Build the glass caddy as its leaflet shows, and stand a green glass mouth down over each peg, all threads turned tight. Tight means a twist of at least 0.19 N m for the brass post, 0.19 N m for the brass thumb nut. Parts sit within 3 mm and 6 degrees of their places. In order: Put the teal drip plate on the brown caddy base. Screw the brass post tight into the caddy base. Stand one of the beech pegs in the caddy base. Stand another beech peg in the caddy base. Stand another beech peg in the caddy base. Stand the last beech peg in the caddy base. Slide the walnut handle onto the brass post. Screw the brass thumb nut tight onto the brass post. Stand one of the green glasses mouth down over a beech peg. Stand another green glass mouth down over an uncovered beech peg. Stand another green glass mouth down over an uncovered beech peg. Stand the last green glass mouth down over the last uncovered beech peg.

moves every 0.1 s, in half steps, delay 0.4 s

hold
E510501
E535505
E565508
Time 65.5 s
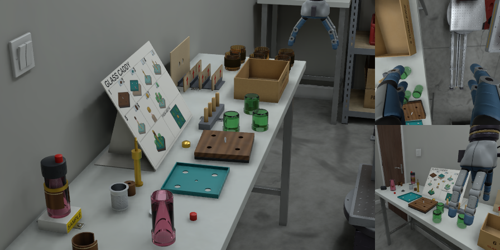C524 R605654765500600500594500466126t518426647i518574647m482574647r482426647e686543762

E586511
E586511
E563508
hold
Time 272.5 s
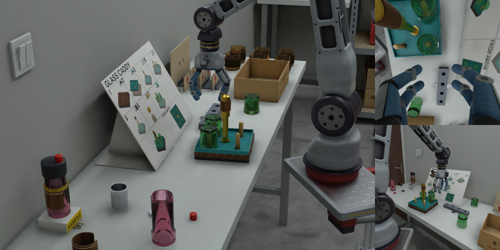C524 R516680717500600499402500519058t519463647i518537647m482538646r482463647e589572677

R568514582502456500500
R565516581502460498500
R565518579502464498500
R557518570502472500500
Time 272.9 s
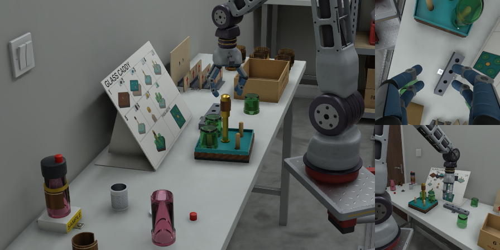C524 R531683734500600499401499483058t519463647i518537647m482538646r482463647e592571680

R546518558502478500500
R529524535502486498500
R514530518502494498500
R503520505502498500500
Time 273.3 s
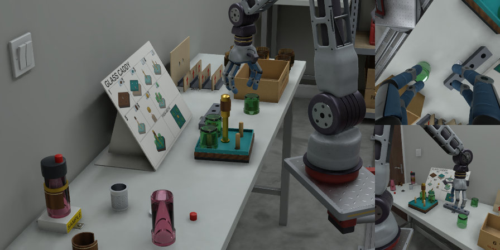C524 R546687751500600499411500455058t519463647i518537647m482538646r482463647e592572687

hold
hold
hold
R504516497
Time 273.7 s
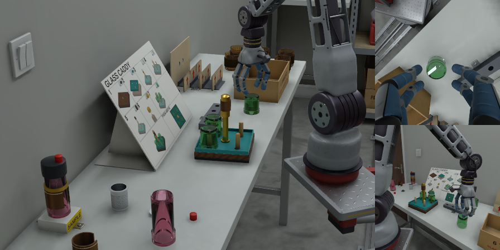C524 R553692760500600500416500446058t519463647i518537647m482538646r482463647e591574693

R505532497
R504540497
R502534500
R500522500
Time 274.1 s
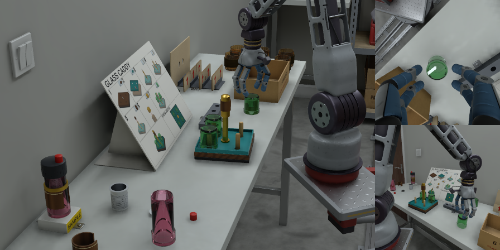C524 R553693760500600500416500445058t519463647i518537647m482538646r482463647e590574693

hold
hold
hold
Rt500503500i500496500m500497500r500503500
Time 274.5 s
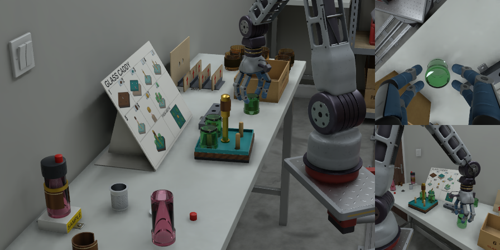C524 R553700760500600500416500445058t519463647i518537647m482538646r482463647e589575697

Rt500507500i500493500m500493500r500507500
Rt500510500i500490500m500490500r500510500
Rt500511500i500489500m500489500r500512500
Rt500511500i500488500m500488500r500512500
Rt500504500i500499500m500495500r500504500
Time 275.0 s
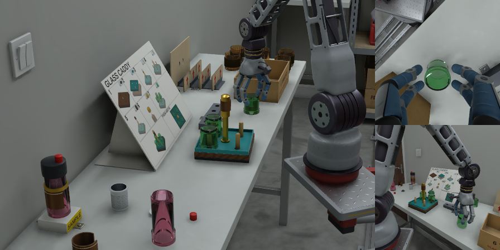C524 R553701760500600500416500445055t519464647i518535647m482536646r482464647e588575697

Rt500503498i500493497m500494498r500507497
Rt499507497i500486495m500488496r500513495
Rt499510496i500482494m500484494r500517494
Ri500484495m500485495
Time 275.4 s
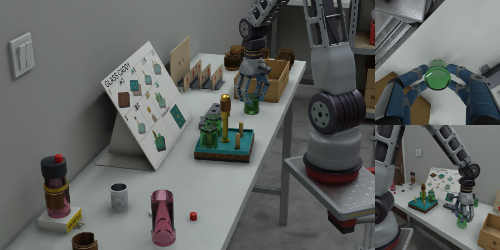C524 R553701760500600501416500445035t519475647i518526648m482527647r482473647e588575697

R499490496t500510497
R500474490
R500460467
R497456435
R494460409
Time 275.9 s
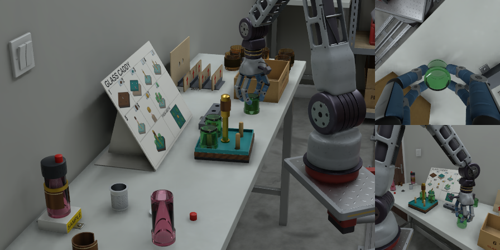C524 R553701760500600500416500445034t518475646i518525646m482526646r482474646e588575697

R494466397
R495472393
R496474391
R494476391
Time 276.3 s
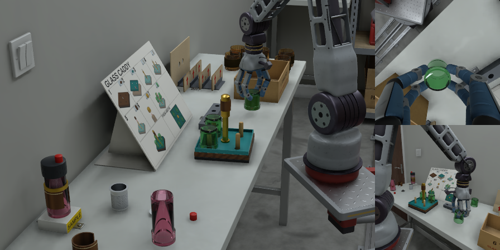C524 R553694752500600501416500445034t519475646i518525646m482526646r482474646e592573688

R494476391
R494476391
R494476391
R492476391
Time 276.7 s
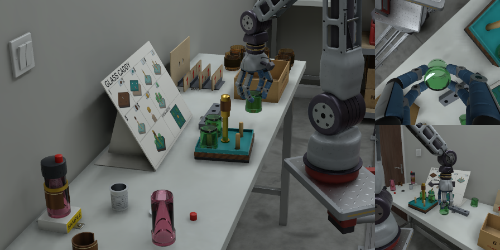C524 R552687730500600501416501445034t519475646i518525646m482526646r482474646e603570671

R492476391
R489476394
R483476395
R474478403
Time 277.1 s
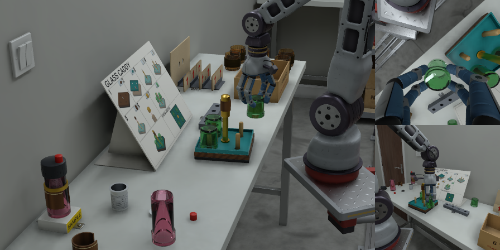C524 R550682706500600502416501445034t519475646i518525646m482526646r482474646e618571660

R463480420
R451488447
R436498476
R442512495
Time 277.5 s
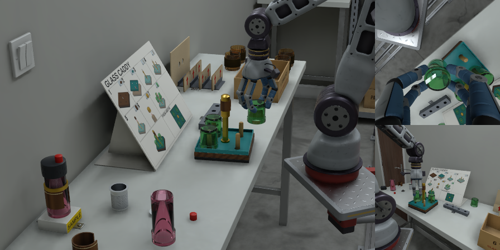C524 R548677684500600502416501445034t519475646i518525646m482526646r482474646e631574662

R464526501498500500500
R484526501
R496516501
hold
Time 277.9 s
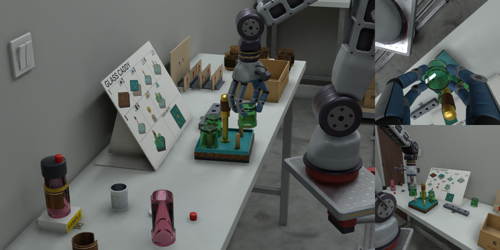C524 R538675672500600501416501445034t519475646i518525646m482526646r482474646e624572668

hold
hold
R500516498
R497534496
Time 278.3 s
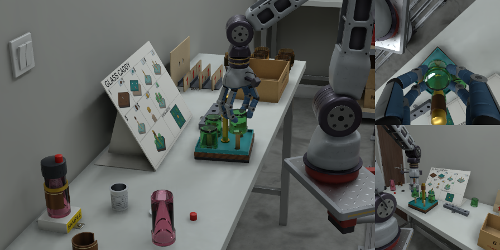C524 R533679672500600501416500445034t519475646i518525646m482526646r482474646e616571668

R500544498
R500544500
R500540500
R500532500
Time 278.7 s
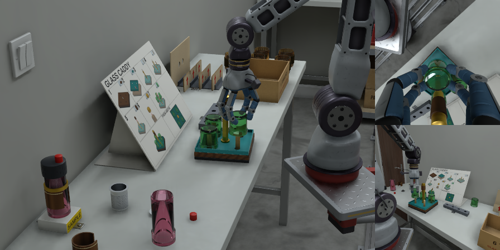C524 R533682672500600500416500445034t519475646i518525646m482526646r482474646e615571668

R500522500
R500514500
hold
hold
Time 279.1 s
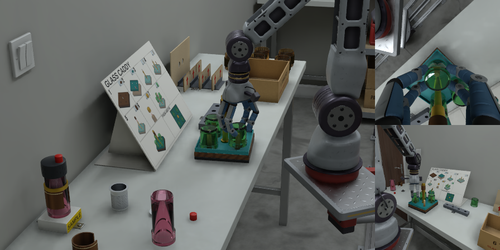C524 R533691671500600500416500445034t519475646i518525646m482526646r482474646e609570669

hold
R500500500t500507498i500489497m500489497r500512497
Rt500502499i500496499m500496499r500504499
Rt500499500i500501500m500501500r500499500
hold
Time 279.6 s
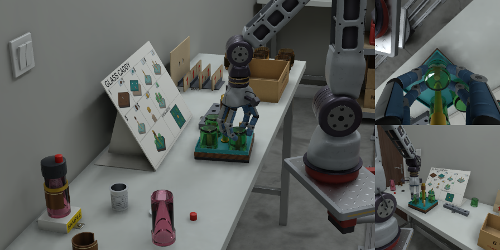C524 R533693671500600500416500445034t519475646i518525646m482526646r482474646e606570669

Rt500499500i500501500m500501500
Rr500499500
Rt500497500i500503500m500503500r500497500
Rt500492500i500508500m500507500r500493500
Rt500491500i500511500m500510500r500491500
Ri500508500m500507500r500493500
Ri500504500r500497500
hold
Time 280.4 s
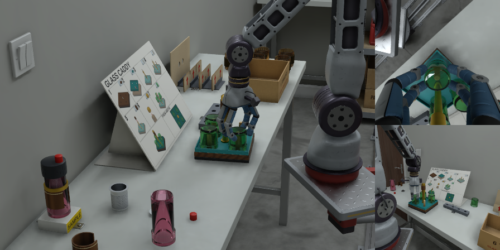C524 R533693671500600500416500445039t519472646i518528646m482529646r482471646e606570669

R500498500
R500484500
R500462500500498500500
R500434500500488500500
R500410502500478500500
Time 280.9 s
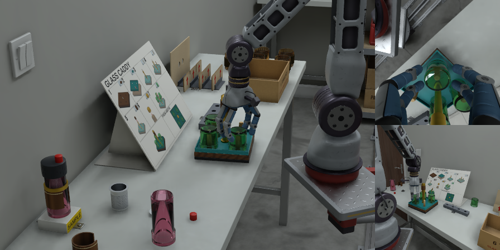C524 R533693671500600500416500445057t519464646i518537646m482537646r482463646e606570669

R499396506500468500500
R497396515500460500500
R493412538500454498500
R490432563500452498500
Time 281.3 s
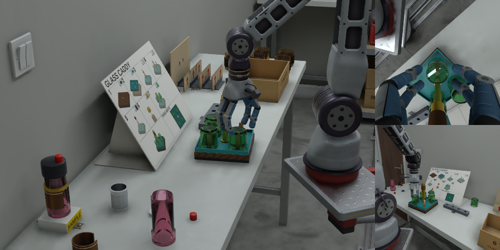C524 R533686671500600500418500442057t519464646i518537646m482537646r482463646e612570669

R485464587500450500500
R477490600502448500500
R468508604502444500500
R461514602502444500500
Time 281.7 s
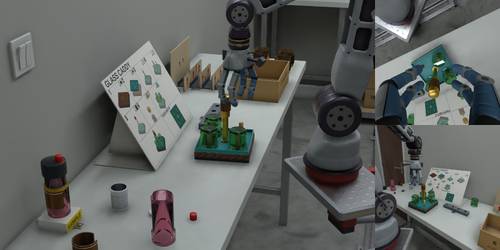C524 R532664676500600500438500422057t519463646i518537646m482537646r482463646e622572667

R455518601502444500500
R451520600502444500500
R446520599502444502500
R446522597502446502500
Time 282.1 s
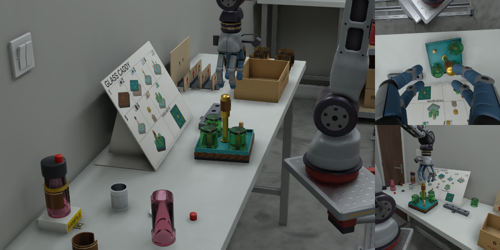C524 R528660696500600500472500404057t519463646i518537646m482537646r482463646e614571666

R444522595502450502500
R444522595502454500500
R446522595502458500500
R446522595500464502500
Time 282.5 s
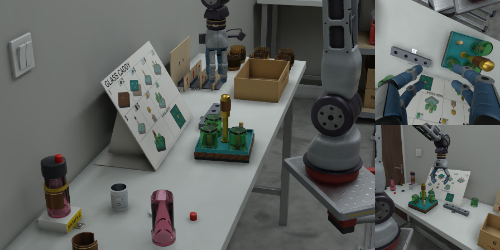C524 R518664717500600499513499401057t519463646i518537646m482537646r482463646e596570673

R445522593500478502500
R446522595502490500500
R445524593
R447530592
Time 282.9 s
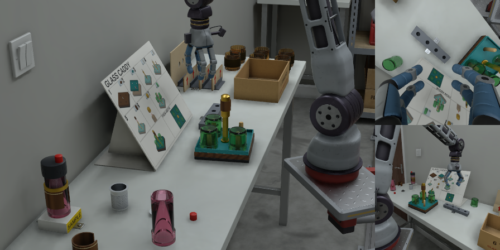C524 R506668737501600500546499411057t519463646i518537646m482537646r482463646e580574686

R448538588
R451548583
R462558565
R475564546
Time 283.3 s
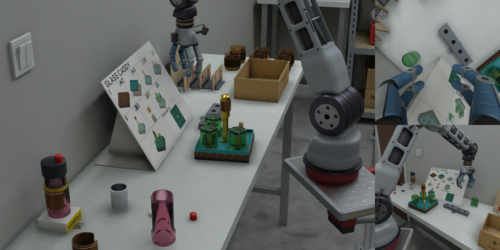C524 R495673758501600500555499417057t519463646i518537646m482537646r482463646e565583701

R487556525
R494546509
R498524500
R500510498500500502500
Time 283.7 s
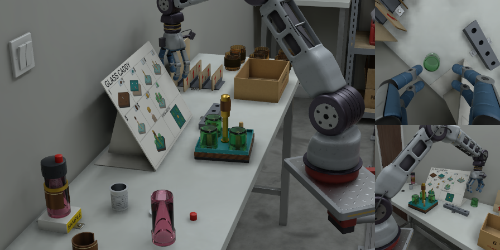C524 R485683775501600499555499416057t519463646i518537646m482537646r482463646e553595714

hold
hold
R504506499
R508516498
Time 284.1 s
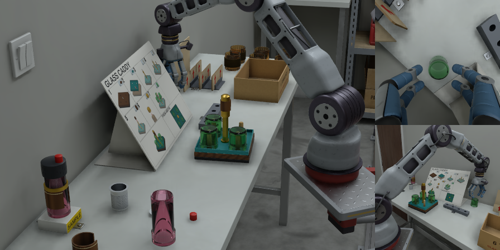C524 R483693778500600500555500416057t519463646i518537646m482537646r482463646e549600718

R506524501
R502526500
R500528500
R500524500
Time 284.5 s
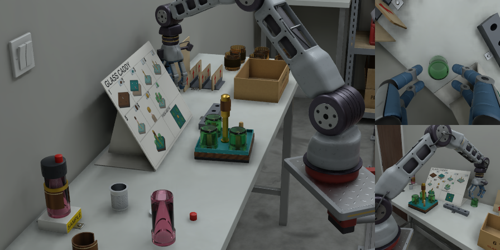C524 R483693778500600500555500416057t519463646i518537646m482537646r482463646e550599718

R500516500
hold
hold
hold
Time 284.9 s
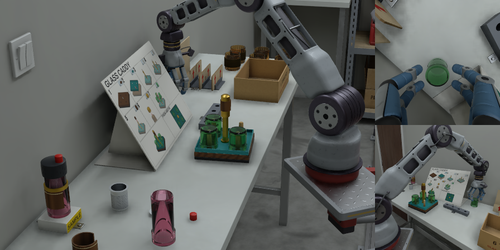C524 R484699778500600500555500416057t519463646i518537646m482537646r482463646e549600719

Rt499503500i500497500m500497500r500503500
Rt499507500i500493500m500493500r500507500
Rt500510500i500490500m500490500r500510500
Rt500511500i500489500m500489500r500511500
Rt500511500i500488500m500489500r500512500
Rt500504500i500496500m500499500r500501500
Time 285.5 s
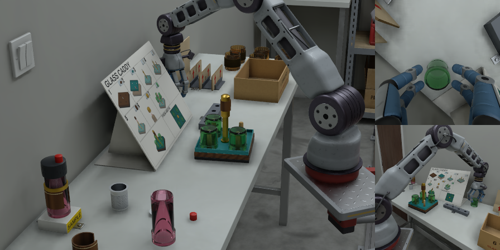C524 R484701778500600500555500416057t519464646i518537646m482537646r482464646e549601719

Rt500503499i500494498m500493498r500506498
Rt500507497i500488496m500486496r500513496
Rt500506498i500489497m500487497r500512497
Rt500506498i500490497m500489497r500511497
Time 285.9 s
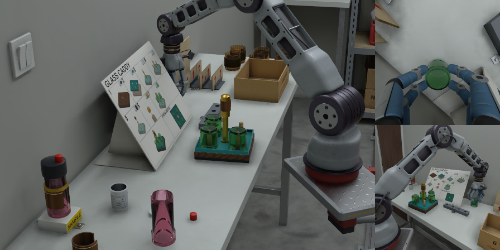C524 R484701778500600500555500416036t518475647i518527647m482528647r482473647e549601719

R504492497m500489497r500511497
R511476492i500490497
R528462476t500507498m500488497r500512497
R550454455i500490497
R568450441t500508497i500488496m500486496r500514495
R575452436t499509497i500486496m500485496r500516495
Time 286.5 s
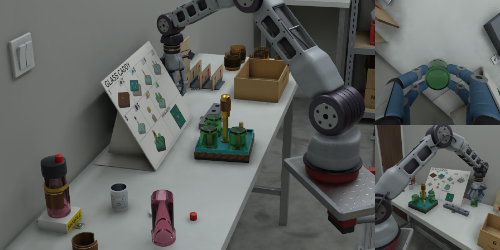C524 R484700778500600500555500416035t519475646i518526646m482527646r482473646e549601719

R576456432t499509497m500484496
R578456429
R575458428
R571462425
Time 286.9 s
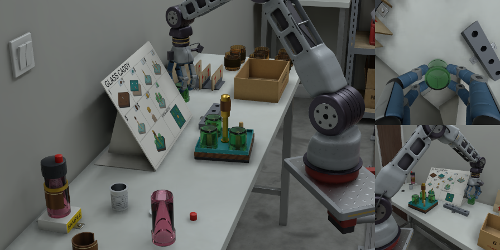C524 R494691769499600500555501416034t519475646i518525646m482527646r482474646e558590710

R565468418
R562472412
R557478407
R550482402
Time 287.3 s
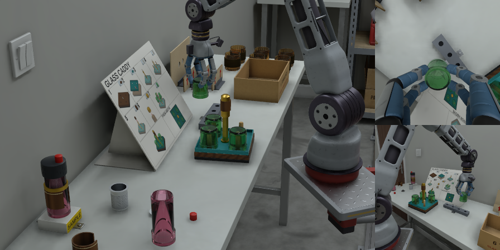C524 R510682754499600501555501416034t519475646i518525646m482527646r482474646e574578696

R543488400
R536492397
R532498394
R532500394
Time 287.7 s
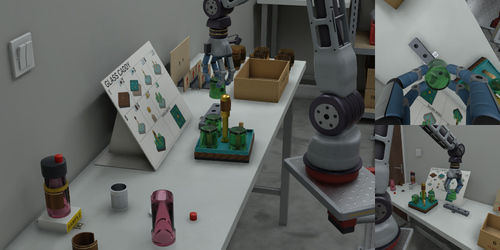C524 R524676736499600501555501416034t519475646i518525646m482527646r482474646e590572681

R529504400
R523506414
R518514435
R509524464
